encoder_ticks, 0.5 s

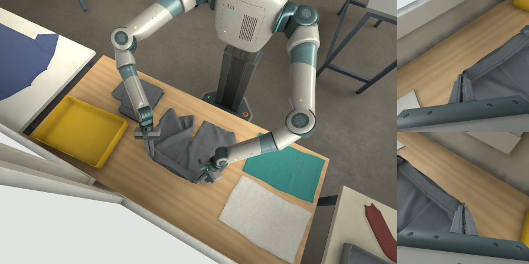R joints 78 30 -113 77 63 -32 39, 774 -157 891, 46 25 -85, 48 -88 0, 5. L joints 79 27 -114 76 64 -31 38, 783 137 894, 46 -26 -85, -50 -87 0, 4. Torso joints 867. Base. Camera 939 215 1986, -34 -17 -92, -48 88 1
2933,2388,763,2929,2761,1685,2489,5,2944,2358,747,2909,2774,1695,2485,4,867,0,0,2048

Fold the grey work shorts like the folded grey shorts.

3043,2474,756,3177,2762,1547,2564,0,3059,2440,735,3161,2767,1559,2572,2,866,0,0,2048
